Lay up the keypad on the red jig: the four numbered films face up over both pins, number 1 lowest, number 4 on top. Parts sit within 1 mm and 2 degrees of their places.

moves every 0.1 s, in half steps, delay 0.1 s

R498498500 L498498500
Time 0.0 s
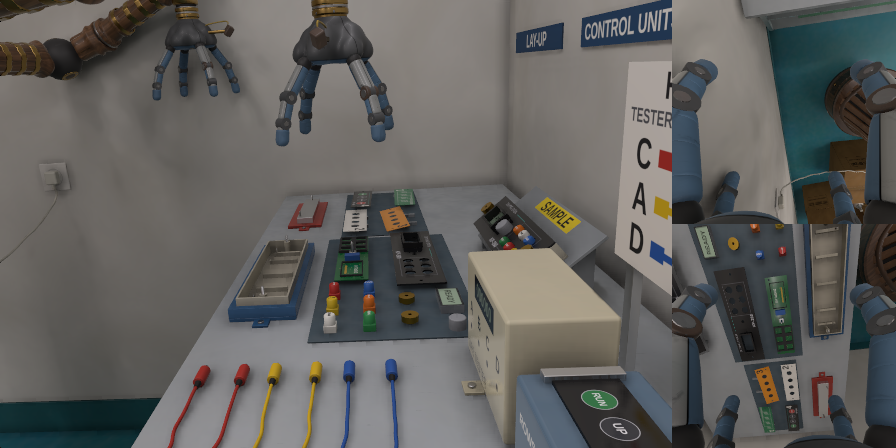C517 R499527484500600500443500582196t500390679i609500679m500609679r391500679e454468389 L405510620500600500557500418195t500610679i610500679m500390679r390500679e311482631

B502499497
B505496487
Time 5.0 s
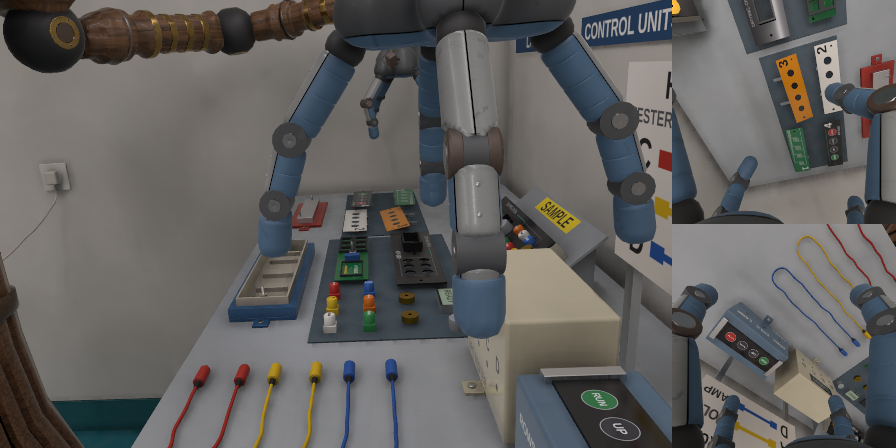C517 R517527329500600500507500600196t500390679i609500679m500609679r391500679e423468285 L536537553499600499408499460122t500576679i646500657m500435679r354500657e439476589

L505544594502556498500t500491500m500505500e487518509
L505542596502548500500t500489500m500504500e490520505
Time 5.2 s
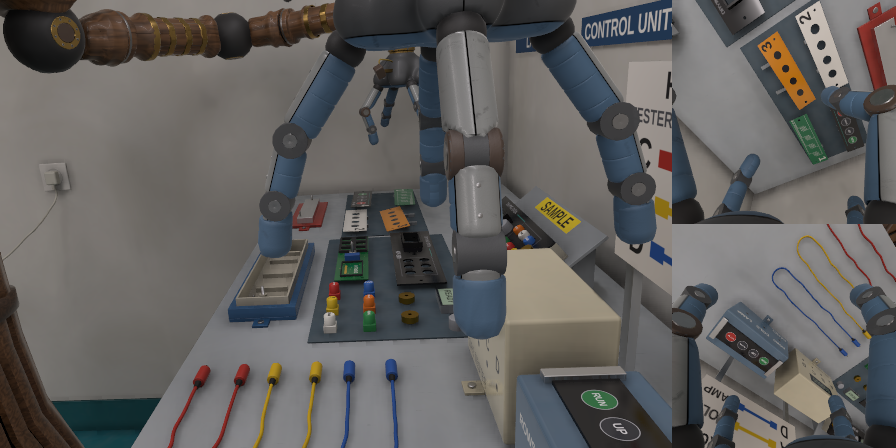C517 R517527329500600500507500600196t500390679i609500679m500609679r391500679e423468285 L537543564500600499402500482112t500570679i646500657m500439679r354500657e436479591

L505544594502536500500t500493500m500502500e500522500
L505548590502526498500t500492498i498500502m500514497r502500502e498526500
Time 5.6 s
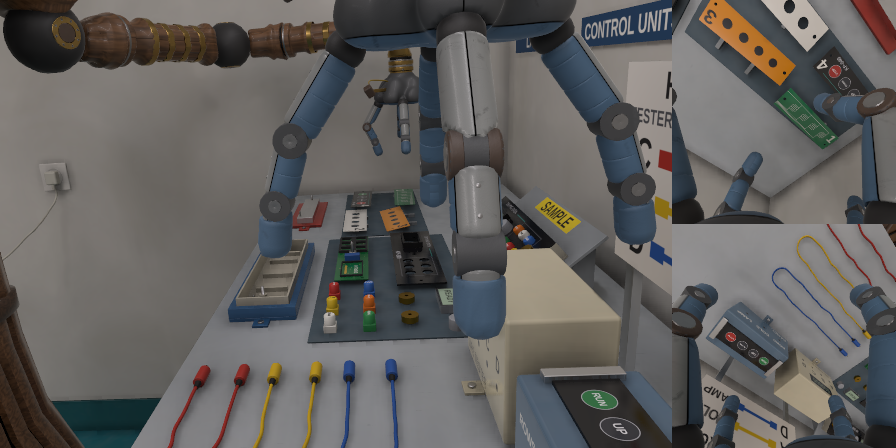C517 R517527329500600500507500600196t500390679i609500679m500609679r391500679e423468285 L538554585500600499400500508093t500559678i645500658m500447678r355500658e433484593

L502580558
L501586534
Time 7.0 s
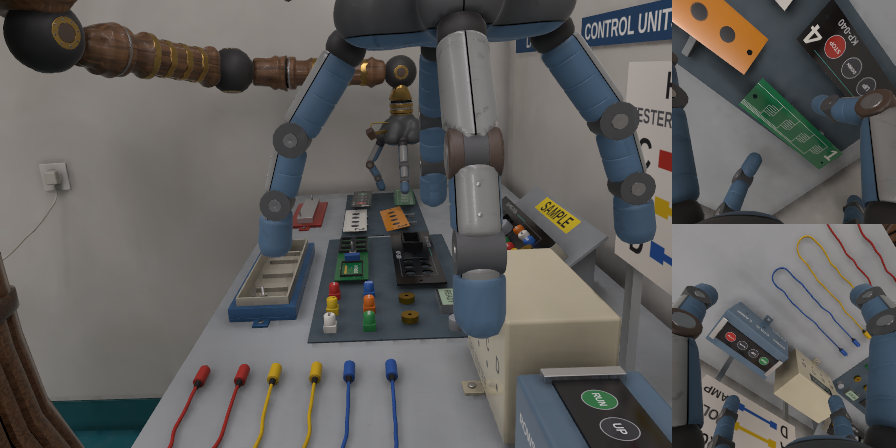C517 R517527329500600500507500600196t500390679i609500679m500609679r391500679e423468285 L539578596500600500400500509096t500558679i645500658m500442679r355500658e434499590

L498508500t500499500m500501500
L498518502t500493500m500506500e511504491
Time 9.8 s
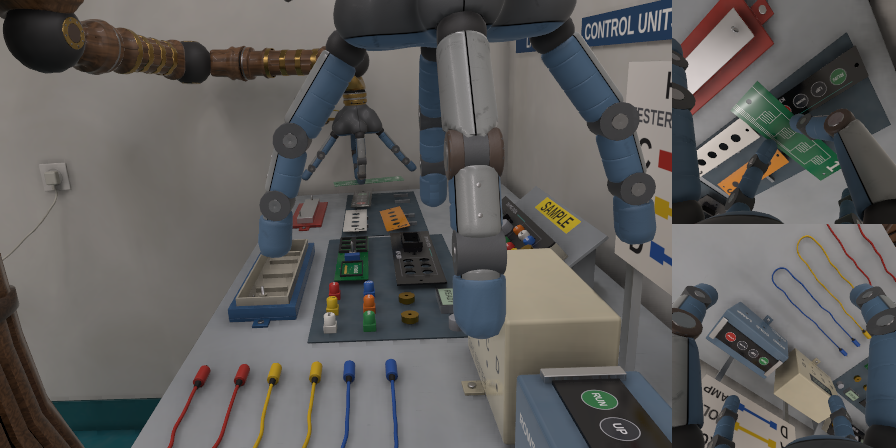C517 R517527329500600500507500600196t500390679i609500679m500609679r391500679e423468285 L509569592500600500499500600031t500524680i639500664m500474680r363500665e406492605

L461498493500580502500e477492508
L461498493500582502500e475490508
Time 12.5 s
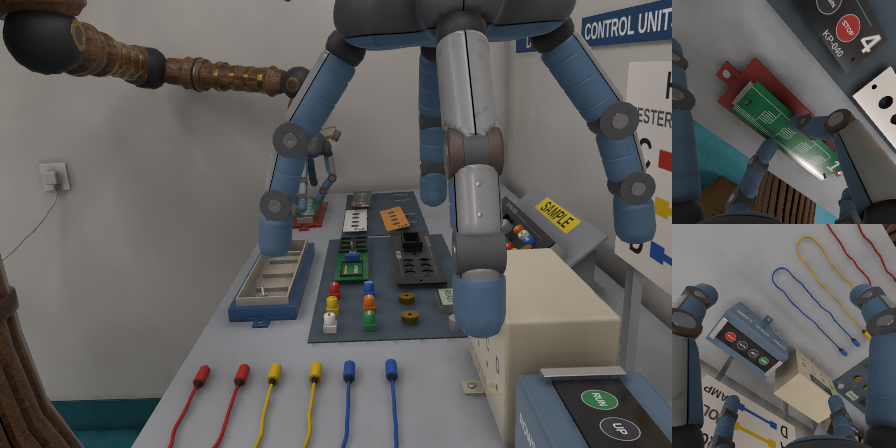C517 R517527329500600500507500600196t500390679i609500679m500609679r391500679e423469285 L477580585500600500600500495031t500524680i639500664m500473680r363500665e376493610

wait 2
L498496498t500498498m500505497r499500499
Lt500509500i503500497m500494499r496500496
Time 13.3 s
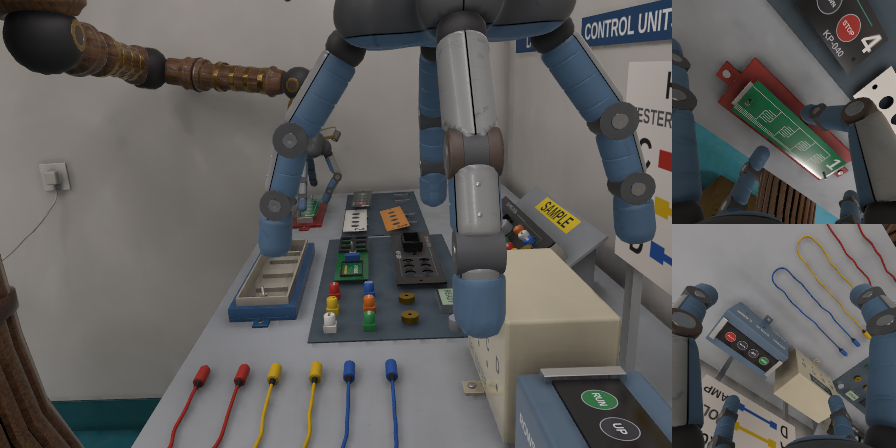C517 R517527329500600500507500600196t500390679i609500679m500609679r391500679e423469285 L477580585500600500600500495070t500545679i640500663m500456679r359500662e376493610

L502478494t500503500i505500496r496500496
L509466487i504500496
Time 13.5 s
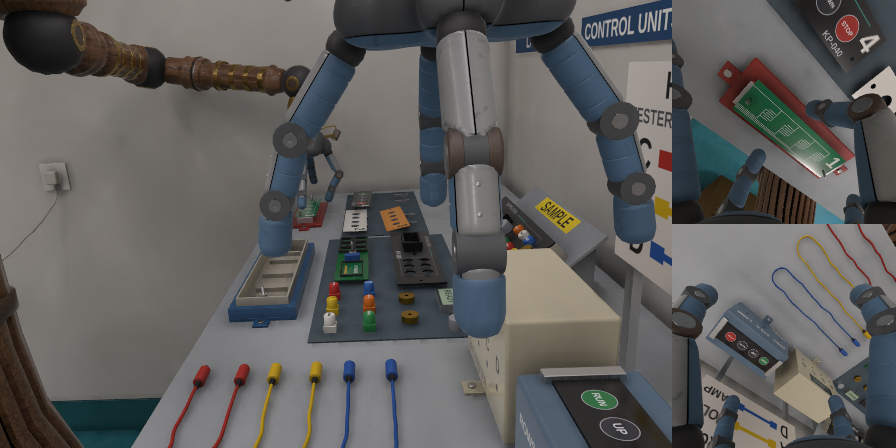C517 R517527329500600500507500600196t500390679i609500679m500609679r391500679e423469285 L477579584500600500600500495079t500549679i642500661m500451679r355500659e376493610

L524464472
L541468457e560486496
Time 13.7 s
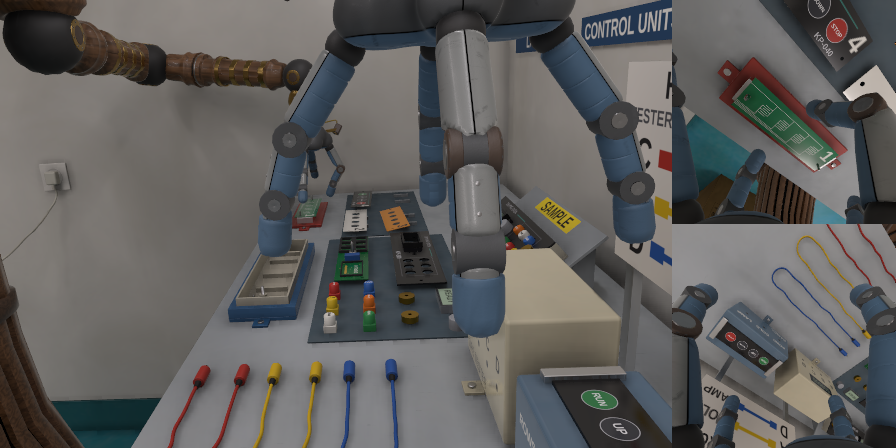C517 R517527329500600500507500600196t500390679i609500679m500609679r391500679e423469285 L478575583500600500600500495080t500550679i645500659m500450679r354500657e377491611

L554480444e578488492
L561492435
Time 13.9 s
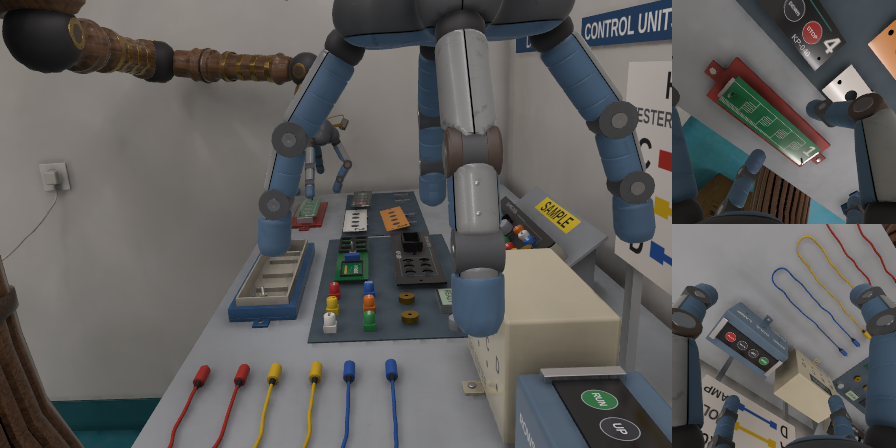C517 R517527329500600500508500600196t500390679i609500679m500609679r391500679e423468285 L484572577500600500600500495080t500550679i646500657m500450679r354500657e383490610

L563498431
L563498433
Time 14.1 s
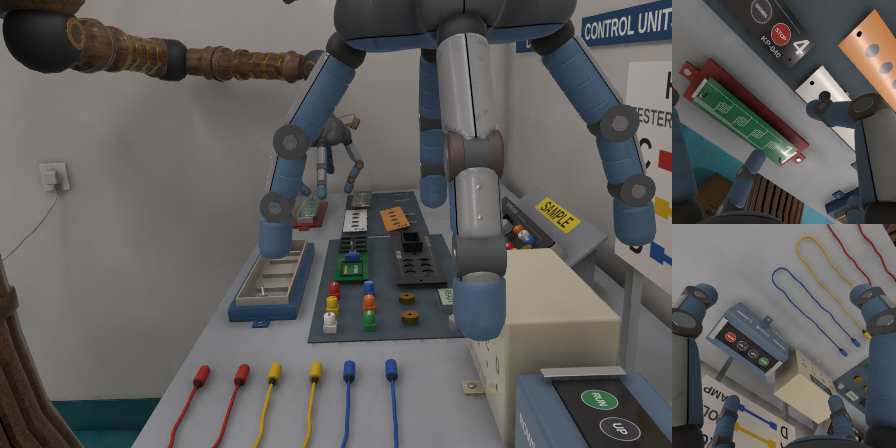C517 R517527329500600500507500600196t500390679i609500679m500609679r391500679e423469285 L491572570500600500600500495080t500550679i646500657m500450679r354500657e392489609

L558506438
L552514444
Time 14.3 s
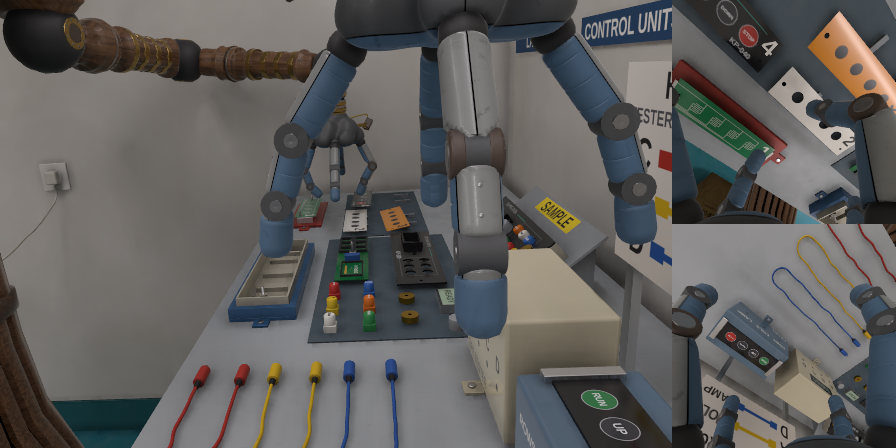C517 R517527329500600500507500600196t500390679i609500679m500609679r391500679e423468285 L498572563500600500600500495080t500550679i646500657m500450679r354500657e401490607

L535520461e553512480
L517522481
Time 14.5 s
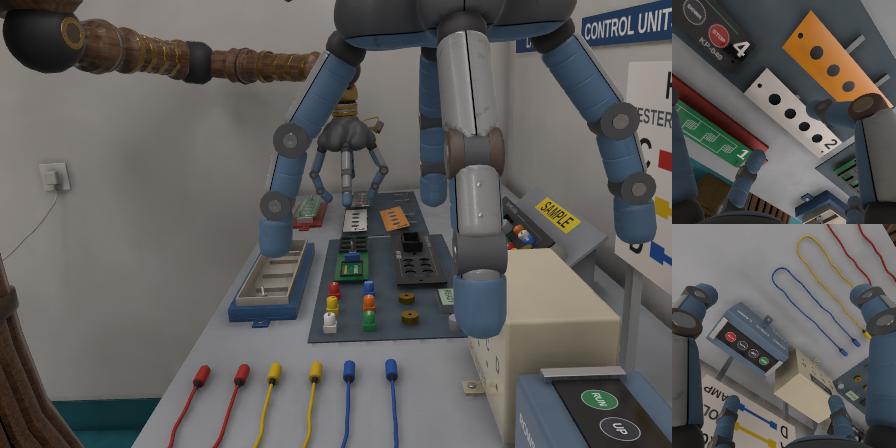C517 R517527329500600500507500600196t500390679i609500679m500609679r391500679e423468285 L504574557499600500600501495080t500550679i646500657m500450679r354500657e409492604

L504514494
hold
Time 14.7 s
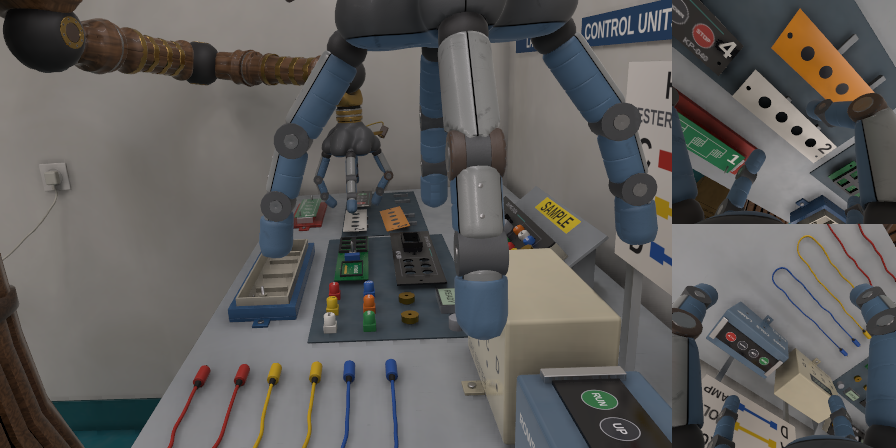C517 R517527329500600500507500600196t500390679i609500679m500609679r391500679e423468285 L505577555500600500600500495080t500550679i646500657m500450679r354500657e412493603

hold
hold
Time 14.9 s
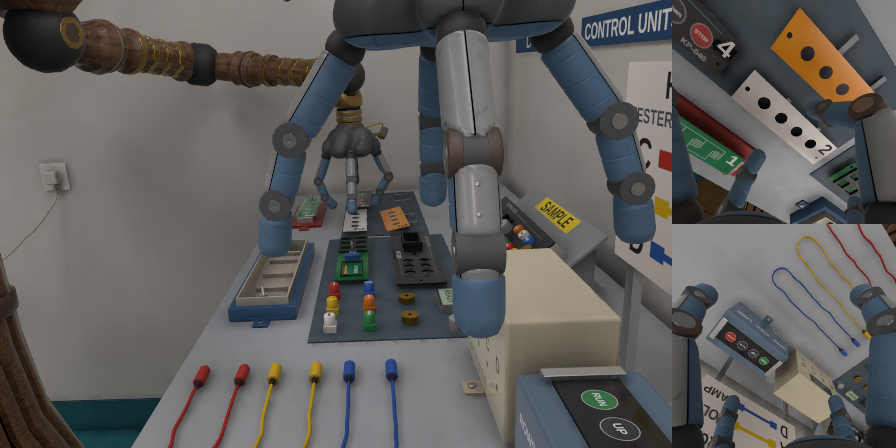C517 R517527329500600500507500600196t500390679i609500679m500609679r391500679e423468285 L505577555500600500600500495080t500550679i646500657m500450679r354500657e412494603

L498516500t500497500m500503500
L498534500t500491500m500509500
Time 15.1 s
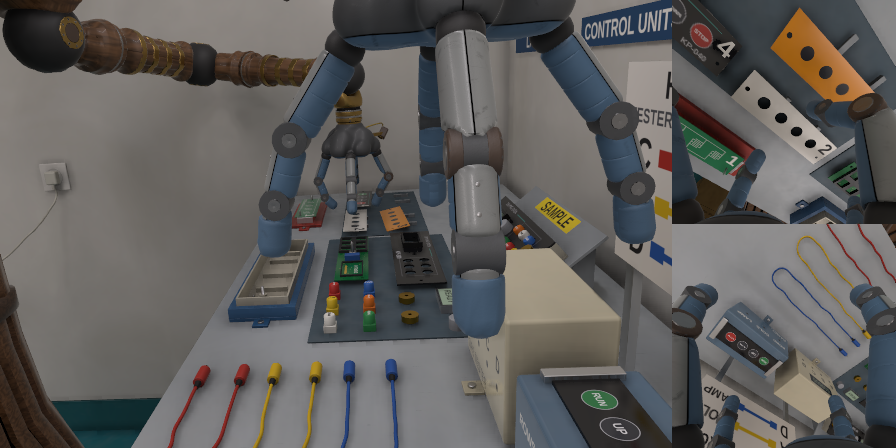C517 R517527329500600500507500600196t500390679i609500679m500609679r391500679e423468285 L505577555500600500600500495080t500550679i646500657m500450679r354500657e412494603

L498532500t500487500m500512500
L498520500t500487500m500513500
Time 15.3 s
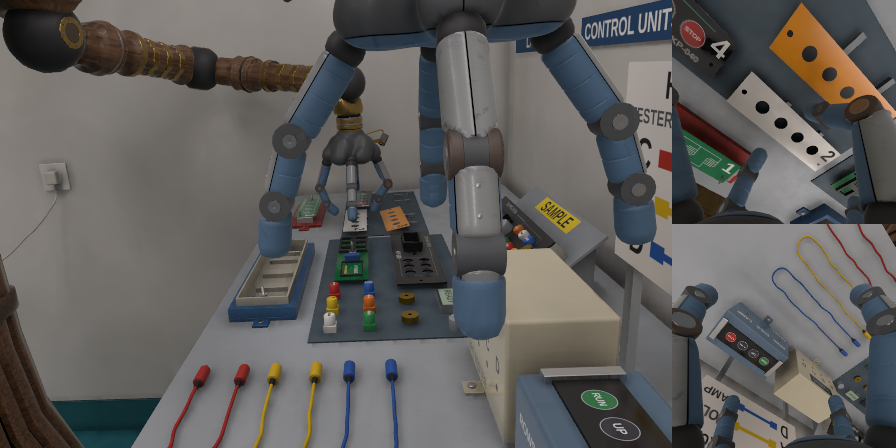C517 R517527329500600500507500600196t500390679i609500679m500609679r391500679e423468285 L505582555500600500600500495068t500543679i646500657m500456679r354500657e412496602

L496508500t500487500m500513500
Lt500487500m500513500
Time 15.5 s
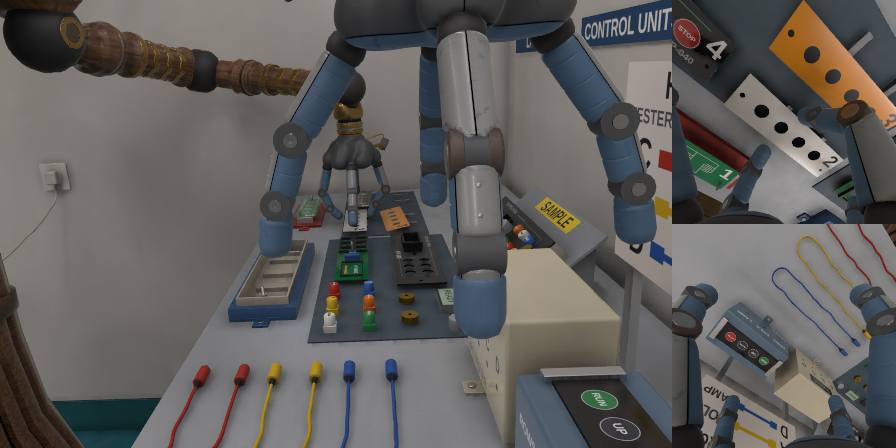C517 R517527329500600500507500600196t500390679i609500679m500609679r391500679e423468285 L505584556500600500600500495052t500535679i646500657m500464679r354500657e412498602

L498498498t500487499m500513499
Lt500498499m500504499
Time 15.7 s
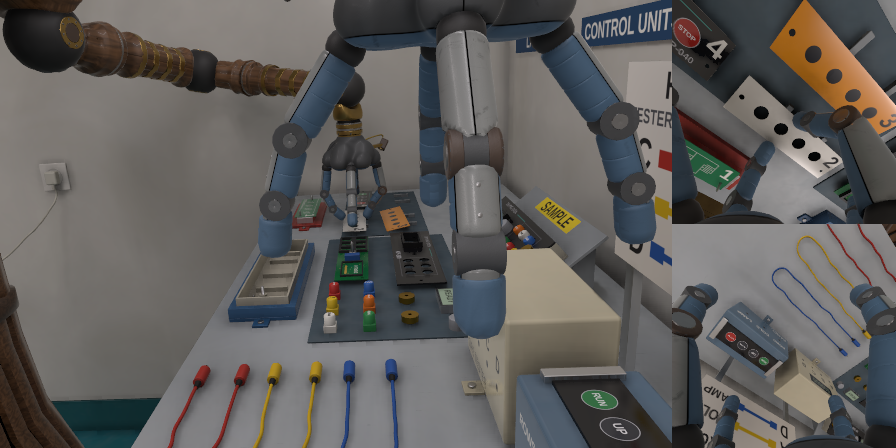C517 R517527329500600500507500600196t500390679i609500679m500609679r391500679e423468285 L505584556500600500600500495036t500526679i646500657m500471680r354500657e412498602

Lt500496498i496500504m500506497r504500504
L498498500i494500506r506500505
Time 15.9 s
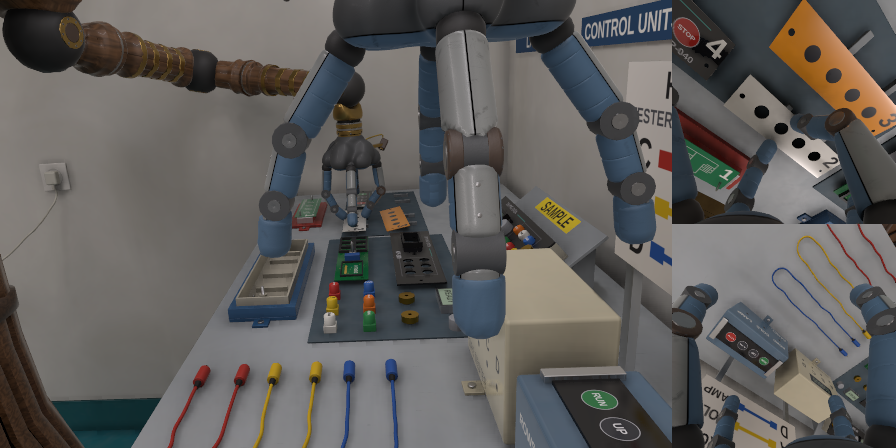C517 R517527329500600500507500600196t500390679i609500679m500609679r391500679e423468285 L505584556500600500600500495032t500525679i646500657m500474679r354500657e412498602

L496486502i492500506r508500506
L494470504i495500504r506500505
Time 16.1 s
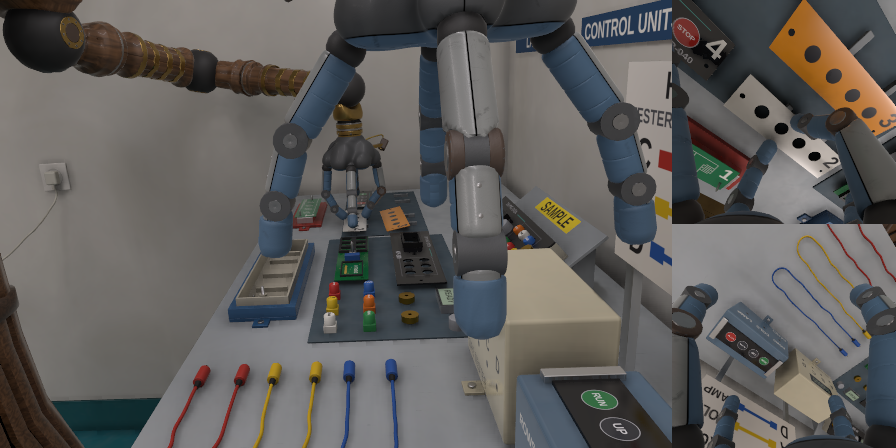C517 R517527329500600500507500600196t500390679i609500679m500609679r391500679e423468285 L505584556500600500600500495031t500525679i642500661m500474679r359500662e412498602

L485452511r507500505e494470506
L472440522
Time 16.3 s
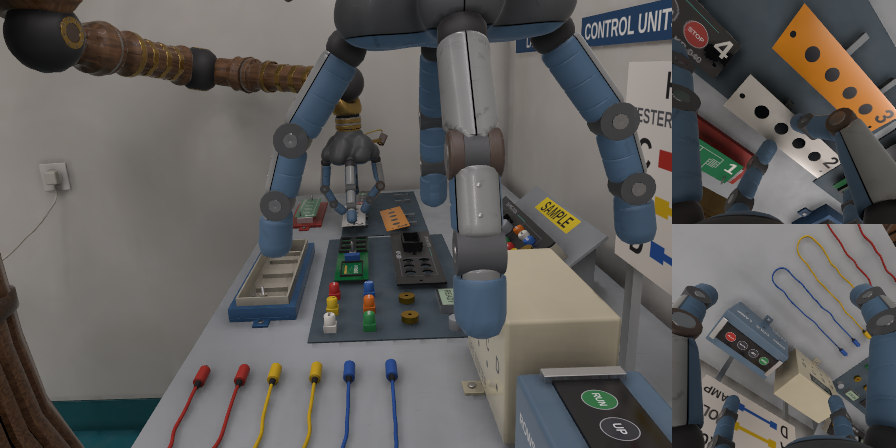C517 R517527329500600500507500600196t500390679i609500679m500609679r391500679e423468285 L504580556500600500600500495031t500524679i635500667m500473679r362500664e411496603

L453452540
L436472555
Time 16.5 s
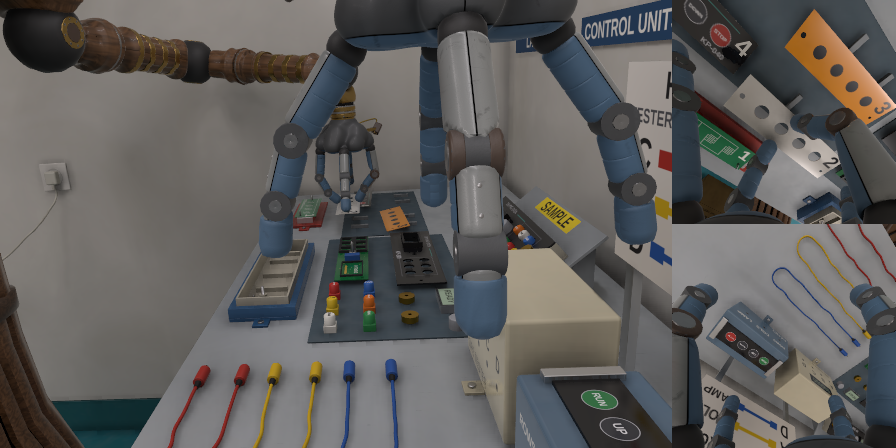C517 R517527329500600500507500600196t500390679i609500679m500609679r391500679e423468285 L501573560501600500600499495031t500524679i635500667m500473679r367500667e408492605

L427488566i503500498r501500501
L423498570e413488519
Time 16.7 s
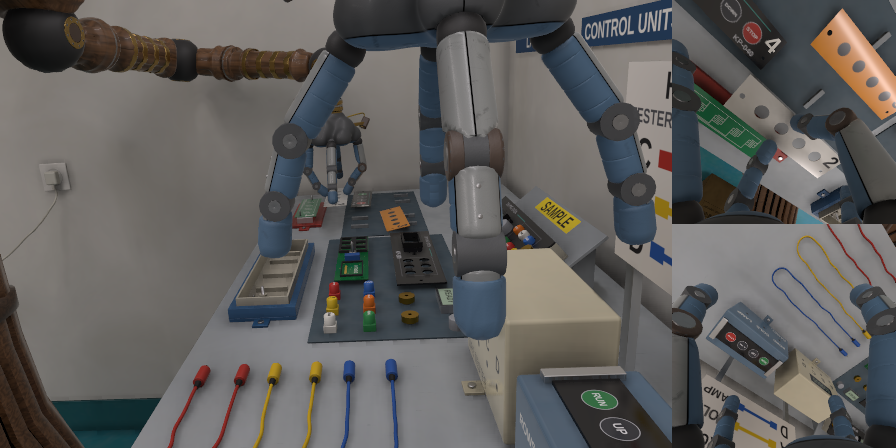C517 R517527329500600500507500600196t500390679i609500679m500609679r391500679e423468285 L493571566501600500600499495031t500524679i635500667m500473679r367500667e399490607

L425508568
L432514559
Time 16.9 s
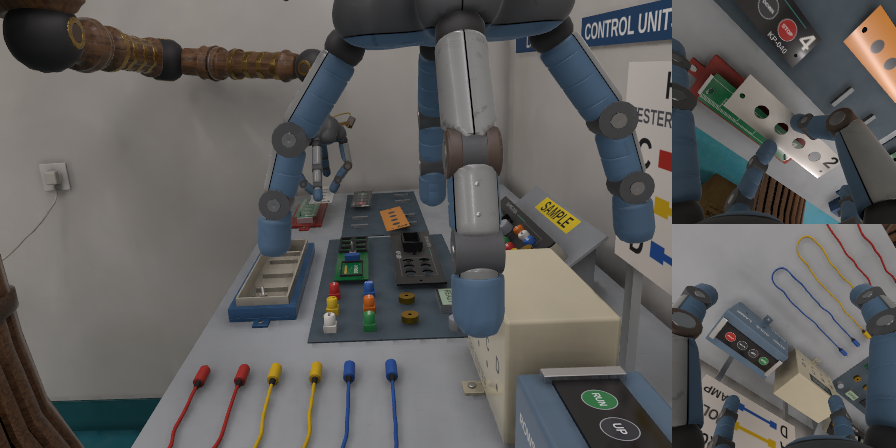C517 R517527329500600500507500600196t500390679i609500679m500609679r391500679e423468285 L485571574501600500600499495031t500524679i637500665m500473679r368500668e389489610

L455520537
L477522518
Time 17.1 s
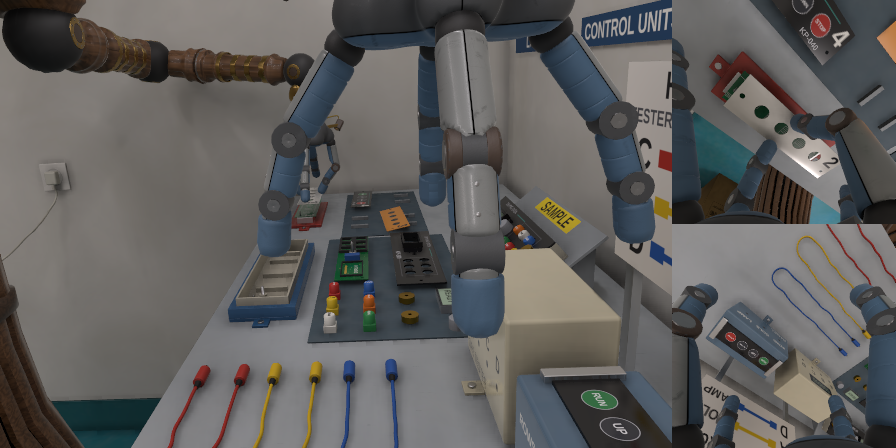C517 R517527329500600500508500600196t500390679i609500679m500609679r391500679e423468285 L478573581501600500600499495031t500524679i638500665m500473679r368500668e379489611

L490514507
hold
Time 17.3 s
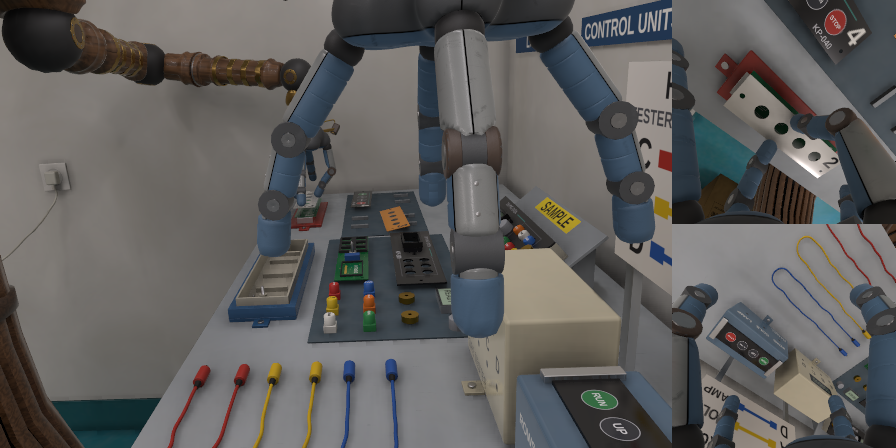C517 R517527329500600500508500600196t500390679i609500679m500609679r391500679e423468285 L476576582500600500600500495031t500524679i638500665m500473679r368500668e376491611

hold
hold
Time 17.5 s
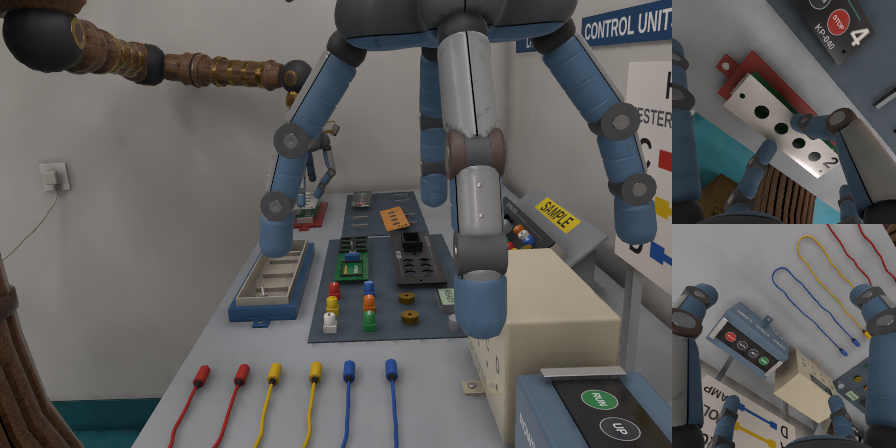C517 R517527329500600500507500600196t500390679i609500679m500609679r391500679e423468285 L476576582500600500600500495031t500524679i638500665m500473679r368500668e376491611

L500500498
L500502498
L500506498
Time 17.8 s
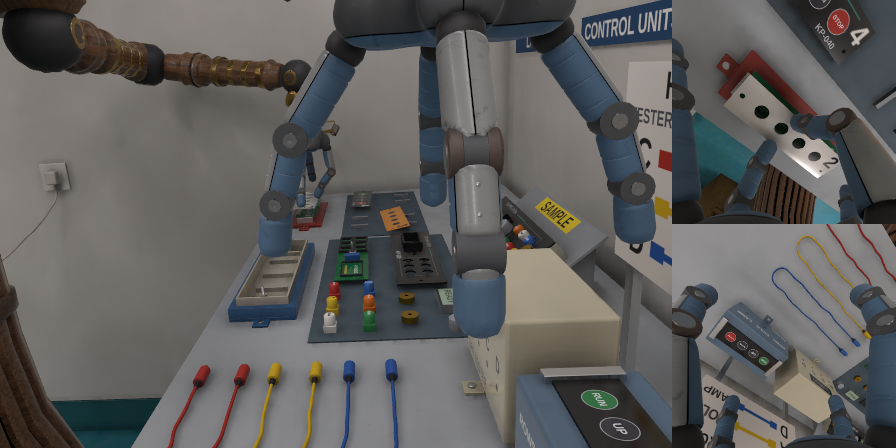C517 R517527329500600500507500600196t500390679i609500679m500609679r391500679e423468285 L476576582500600500600500495031t500524679i638500665m500473679r368500668e376491611

L498508498
L498508500
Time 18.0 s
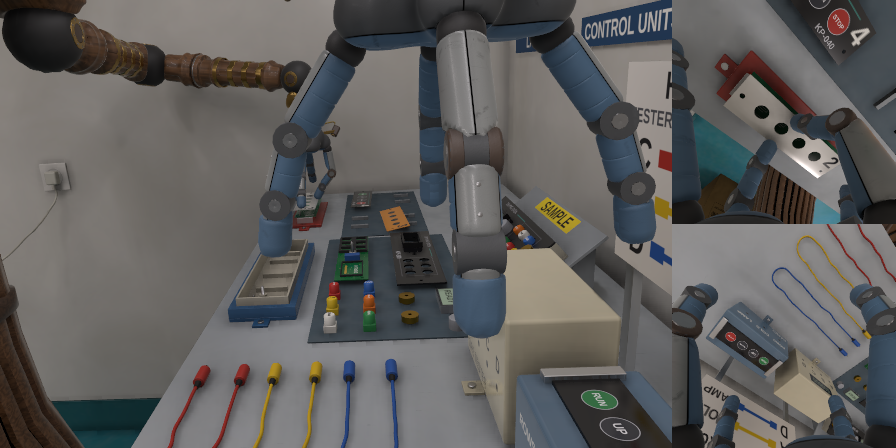C517 R517527329500600500507500600196t500390679i609500679m500609679r391500679e423468285 L476577582500600500600500495031t500524679i638500665m500473679r368500668e377492611

L498506500
L498508498
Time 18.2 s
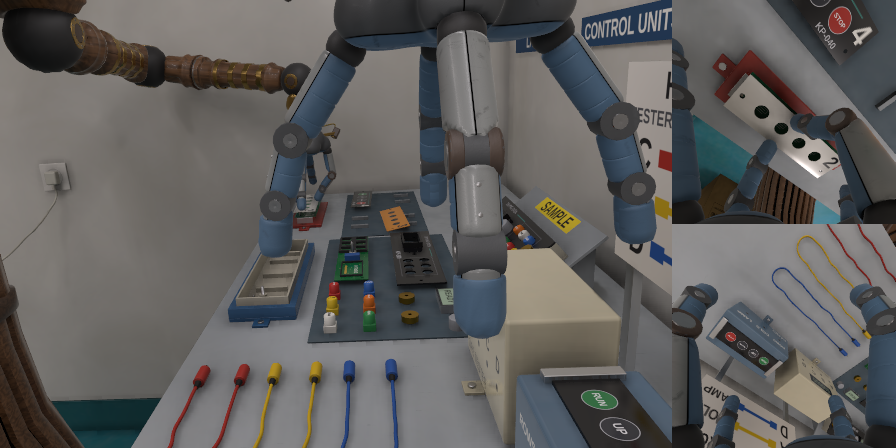C517 R517527329500600500507500600196t500390679i609500679m500609679r391500679e423468285 L476578582500600500600500495031t500524679i638500665m500473679r368500668e377492610

L498508498
L498506500
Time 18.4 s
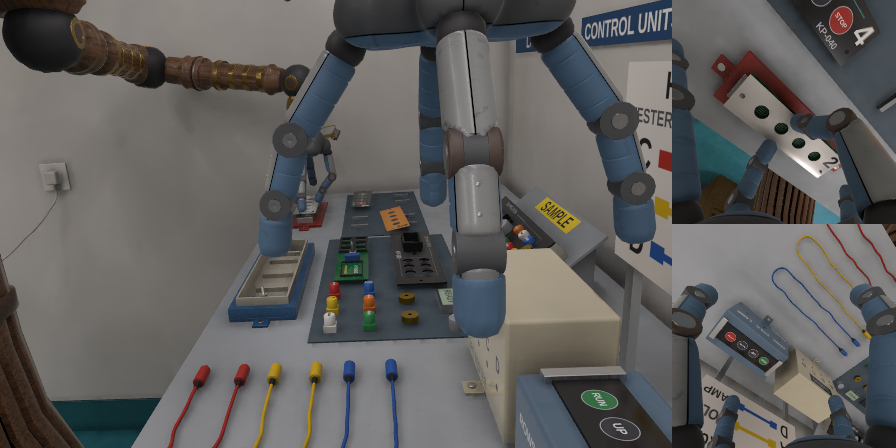C517 R517527329500600500507500600196t500390679i609500679m500609679r391500679e423468285 L476579582500600500600500495031t500524679i638500665m500473679r368500668e377493610

L498504500
hold
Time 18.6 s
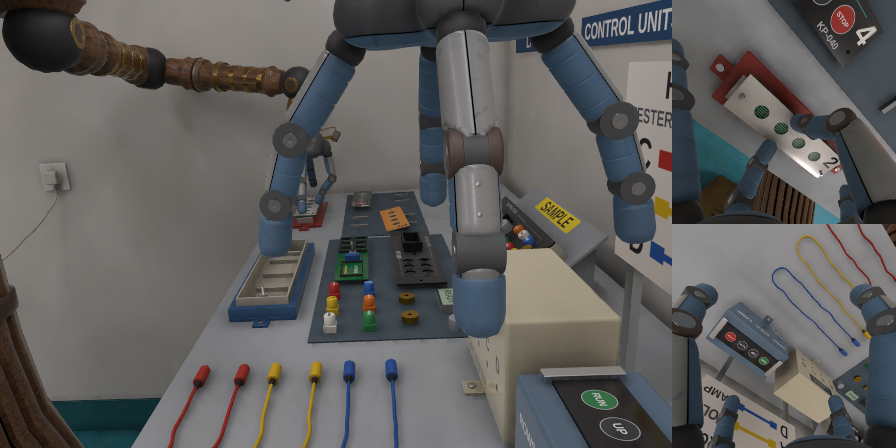C517 R517527329500600500507500600196t500390679i609500679m500609679r391500679e423468285 L476580582500600500600500495031t500524679i638500665m500473679r368500668e377494610

hold
hold
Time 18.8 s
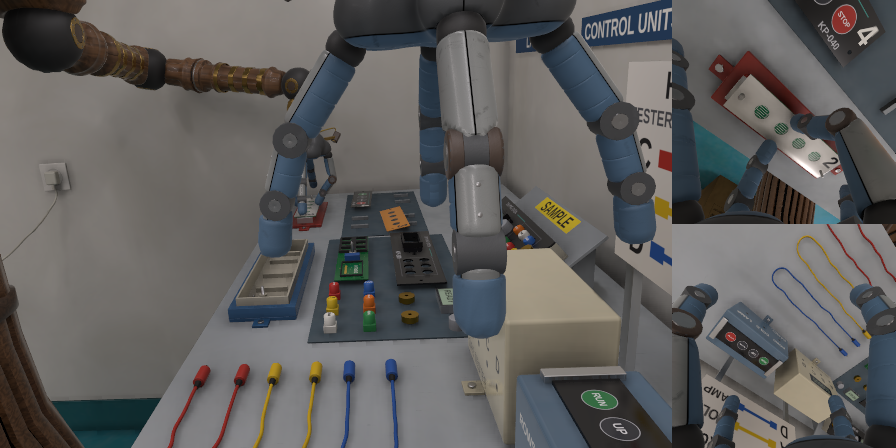C517 R517527329500600500507500600196t500390679i609500679m500609679r391500679e423468285 L476581582500600500600500495031t500524679i638500665m500473679r368500668e377494610

L498496498t500498499i501500499m500504498r499500499
Lt500503499i504500497m500499499r494500496
Lt500509500i507500494m500493500r488500491
